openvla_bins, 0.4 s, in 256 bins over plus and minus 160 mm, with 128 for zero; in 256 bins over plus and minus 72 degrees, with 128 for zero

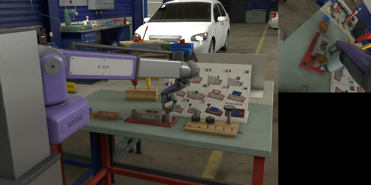R 146 78 1527, 4 96 27, -83 -12 54, 6, tips 15 31 123, 16 74 123, 7 32 70, -8 29 64, -17 31 57. Base. Camera 563, -3 -96 -27

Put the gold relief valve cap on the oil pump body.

128 128 129 126 74 113 0 128 130 128 128 127 128 128 128 128 128 128 128 128 128 128 128 128 128
